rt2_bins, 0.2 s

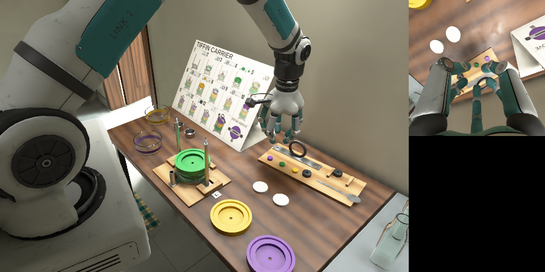R 629 168 893, -1 0 -100, 93 37 -1, 42, tips 0 -33 147, 26 -8 147, 16 22 147, -16 22 147, -27 -8 147. Base. Camera 132 -368 1384, 35 74 -57, 89 -45 -3

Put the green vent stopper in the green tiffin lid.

0 141 123 105 129 128 119 208 128 134 128 127 128 128 127 128 128 128 128 128 129 128 128 128 128 128
